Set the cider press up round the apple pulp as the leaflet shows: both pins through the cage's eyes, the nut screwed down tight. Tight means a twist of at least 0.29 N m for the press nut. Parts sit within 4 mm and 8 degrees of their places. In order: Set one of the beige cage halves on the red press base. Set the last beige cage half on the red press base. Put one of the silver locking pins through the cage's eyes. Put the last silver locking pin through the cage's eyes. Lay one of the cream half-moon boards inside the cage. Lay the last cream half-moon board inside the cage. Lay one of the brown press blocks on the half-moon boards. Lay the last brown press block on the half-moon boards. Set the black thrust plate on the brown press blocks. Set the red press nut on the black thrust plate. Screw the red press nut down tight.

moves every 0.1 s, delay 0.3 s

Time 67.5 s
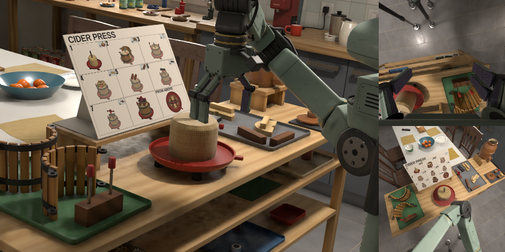C518 R524592543500600500424500435120e554568619

hold
B502503500
B506509500
B511518500
B517526500
B521532501
B523534501
B523536500
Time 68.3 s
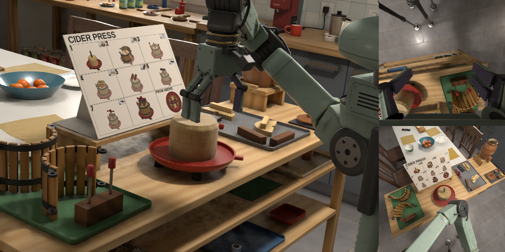C518 R519592542500600500424500435120e550568619

B522534500
B519529500
B515523501
B510515500
hold
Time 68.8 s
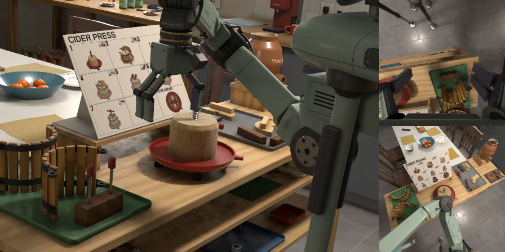C518 R497592539500600500424500435120e528568616

hold
hold
hold
hold
hold
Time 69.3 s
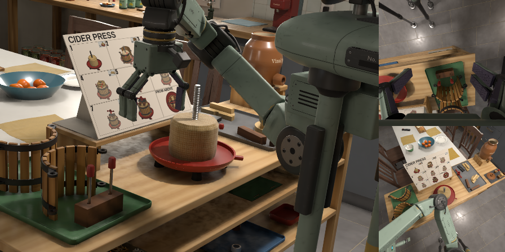C518 R489592539500600500424500435120e519568615

hold
R496502503500502500460
R491504507500505500460
R482508514500510500460
R473511520500515500460
R465515527500520500460
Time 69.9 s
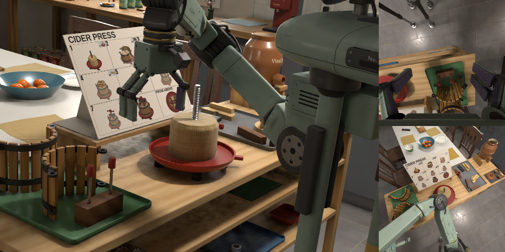C518 R488592539500600500423500436120e520569615

R459518531500523500460
R455519534500525501460
R454519534500525501461
R454520535500525501500
R454520535501525501500
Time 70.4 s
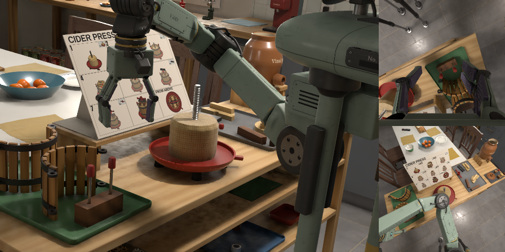C518 R472599551501600500407501463083e521572618

R454520535501526501500
R454520534501526501500
R458518532501523501500
R462516528500521502500
R473515519500515502500
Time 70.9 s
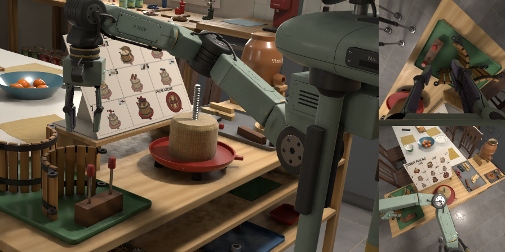C518 R449609567501600500400501505044e518575617

R483516512501510501500
R491514506
R496511501
R500506500
R500503500
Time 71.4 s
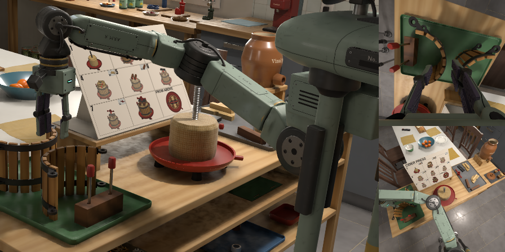C518 R429619582501600500409501542044e511580613

hold
hold
hold
R500506499500500500483
R500514499
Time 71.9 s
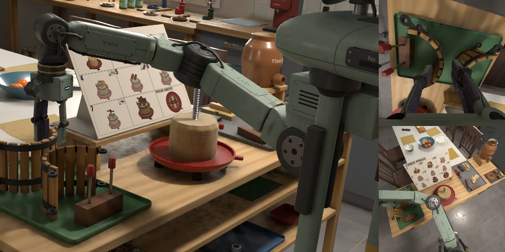C518 R428623582500600500410500543044e511581613

R500520500
R500521500
R500516500
R500511500500500500474
R500505500
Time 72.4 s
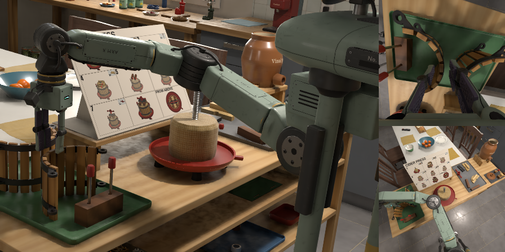C518 R428629582500600500410500543029e511584614

R500503500
hold
hold
R500493500
R500484501
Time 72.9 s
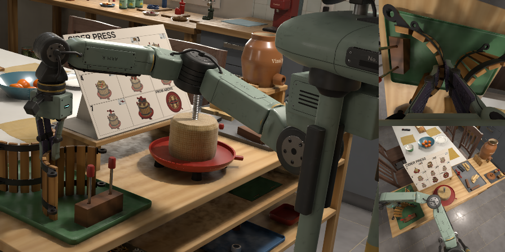C518 R428633582500600500410500543011e511586615

R502472503
R505465508
R509471519500501500500
R515481530500502500500
R521483542499503500500
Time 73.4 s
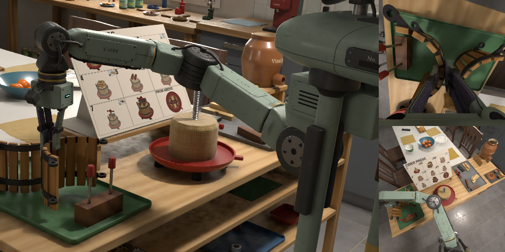C518 R429625583500600500410500543011e511583615

R526479550500503500500
R530477554500503499500
R531478553500503499500
R532478554500504500500
R534477554500504500500
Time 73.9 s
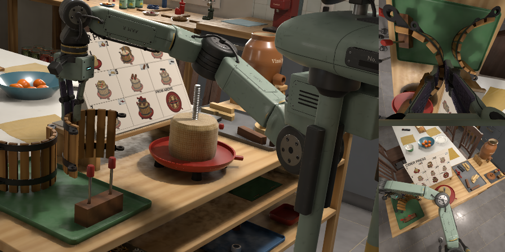C518 R439613604499600500412499547011e522578622

R535477552500503499500
R535478550500503499500
R537477550500504499500
R540477549501504499500
R541478545501503500500
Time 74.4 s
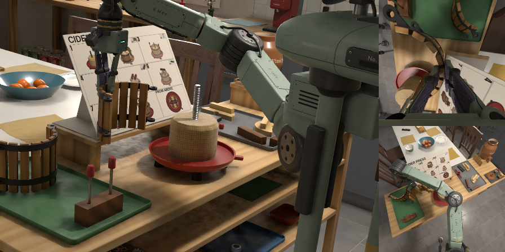C518 R456602634500600500415500552011e539573631

R545477543500503500500
R548478537500503499500
R546481530500503499500e530487497
R537486519e526487496
R528493511500502500500e522493498
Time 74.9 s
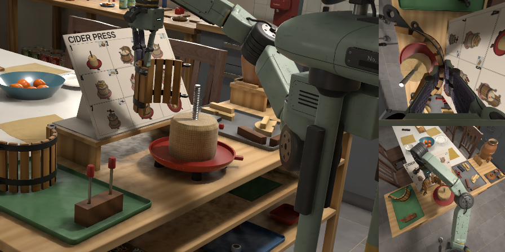C518 R479590660500600500418500557011e554569634

R518510506
R511527503
R507545502
R505556501
R502553500499500499500
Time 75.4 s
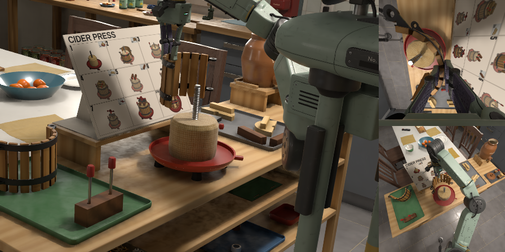C518 R495589668499600501420499560011e568566634

R501544500
R500529500
R500516500
R500506499
R501502499
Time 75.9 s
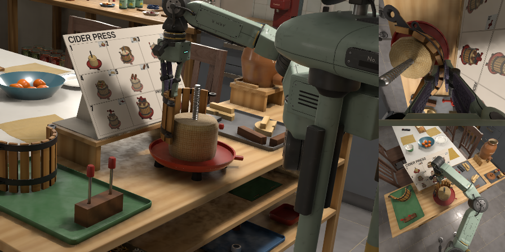C518 R496616669501600500420500560011e578578640

hold
hold
hold
R502501498
R505505496
R506508495
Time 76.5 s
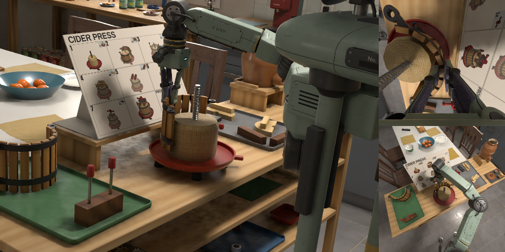C518 R496619669500600500420500560011e579580641

R505509495
R503509496
R502507498
hold
R500500500
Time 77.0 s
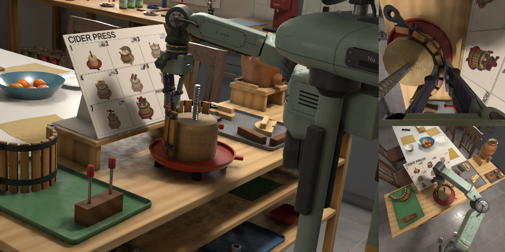C518 R499623667500600500420500560011e582582641

R500500500
hold
R500501500500501500517
hold
R500500500500500500500
R500500500
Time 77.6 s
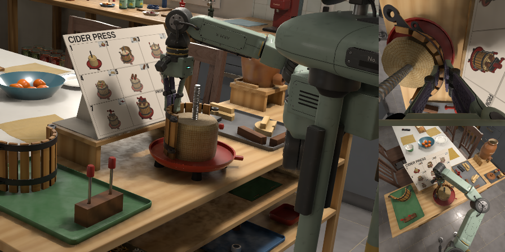C518 R499624666501600500420501560011e583583641

hold
hold
R500499500500500500518
R500493500
R499485499
R494477494
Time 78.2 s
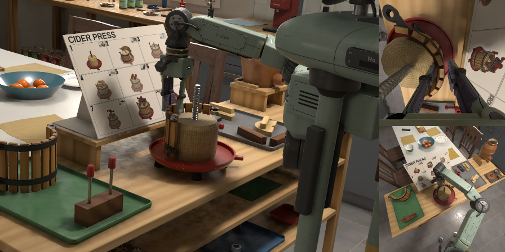C518 R499624666501600500420501561028e583583641

R486474488
R473482479500499500500
R462494469
R454501463
R452503461500499500500
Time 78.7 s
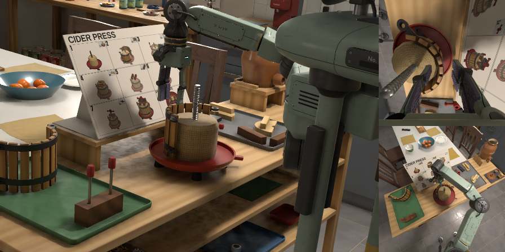C518 R496615664501600500420501561046e579578640

R451503459
R451503459500499501500
R450502459
R451503460500499501500
R451503460
